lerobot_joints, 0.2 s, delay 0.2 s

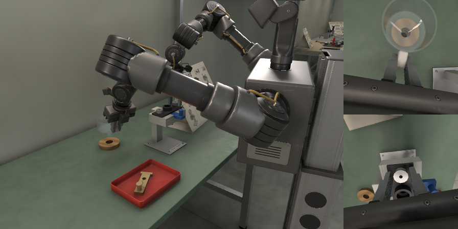R joints 129 12 -109 112 -66 32 108, 445 -78 189, 0 0 -100, -99 13 0, 35. L joints 117 22 -119 102 -51 -1 -37, 617 119 119, 40 -21 -89, -46 -89 -1, 15. Torso joints 614. Camera 40 915 570, 36 -85 -38, -92 -39 0
{"right_j1.pos": 129.0, "right_j2.pos": 11.6, "right_j3.pos": -108.6, "right_j4.pos": 111.8, "right_j5.pos": -65.8, "right_j6.pos": 31.6, "right_j7.pos": 108.1, "right_grip.pos": 32, "left_j1.pos": 116.7, "left_j2.pos": 21.8, "left_j3.pos": -118.7, "left_j4.pos": 102.1, "left_j5.pos": -50.6, "left_j6.pos": -1.3, "left_j7.pos": -36.8, "left_grip.pos": 14, "t1.pos": 613.5}

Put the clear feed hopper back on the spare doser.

{"right_j1.pos": 131.8, "right_j2.pos": 10.6, "right_j3.pos": -112.8, "right_j4.pos": 112.1, "right_j5.pos": -60.9, "right_j6.pos": 32.7, "right_j7.pos": 55.4, "right_grip.pos": 32, "left_j1.pos": 127.7, "left_j2.pos": 28.3, "left_j3.pos": -116.6, "left_j4.pos": 119.2, "left_j5.pos": -56.9, "left_j6.pos": -2.6, "left_j7.pos": -21.5, "left_grip.pos": 0, "t1.pos": 614.0}
